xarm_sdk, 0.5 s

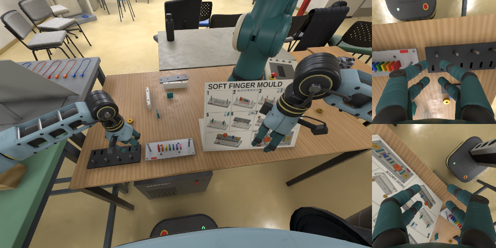R 328 -284 210, 0 0 -100, -72 69 0, 48, tips 19 -32 131, 19 32 131, -19 32 131, -19 -32 131. L 430 177 92, 0 -1 -100, 8 100 -1, 17, tips 19 17 131, 19 -17 131, -19 -16 131, -19 16 131. Base. Camera 127 -11 592, 60 -8 -79, -13 -99 0
right.set_servo_cartesian([328.4, -283.9, 210.3, 179.7, 0.0, -133.8])
right.set_gripper_position(364)
right.move_thumb(18.6, -32.2, 131.3)
right.move_index(18.6, 31.9, 130.9)
right.move_middle(-18.6, 31.9, 130.9)
right.move_ring(-18.6, -31.8, 130.9)
left.set_servo_cartesian([429.9, 177.0, 91.9, -179.6, 0.3, 175.4])
left.set_gripper_position(130)
left.move_thumb(18.9, 16.7, 131.2)
left.move_index(18.6, -16.6, 131.1)
left.move_middle(-18.6, -16.0, 130.7)
left.move_ring(-18.6, 16.1, 130.8)
base.move(0.0, 0.0, 0.0)

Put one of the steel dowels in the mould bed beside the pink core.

right.set_servo_cartesian([328.4, -283.9, 210.2, 179.8, 0.0, -133.8])
right.set_gripper_position(367)
right.move_thumb(18.6, -31.7, 130.8)
right.move_index(18.6, 32.2, 131.0)
right.move_middle(-18.6, 32.2, 131.0)
right.move_ring(-18.6, -32.2, 131.0)
left.set_servo_cartesian([428.9, 185.5, 63.0, -179.8, 0.1, 180.0])
left.set_gripper_position(133)
left.move_thumb(18.9, 16.9, 131.2)
left.move_index(18.6, -17.1, 131.0)
left.move_middle(-18.6, -16.3, 130.8)
left.move_ring(-18.6, 16.3, 130.9)
base.move(-0.2, -0.1, 0.0)
